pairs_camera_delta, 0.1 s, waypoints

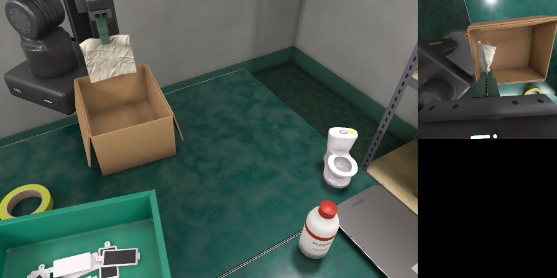R -260 -252 870, 0 72 70, 37 65 -67, 2. Camera 1434, 0 -72 -70

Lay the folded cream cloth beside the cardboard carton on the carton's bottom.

position x=+3 y=+37 z=+38 grip=-2
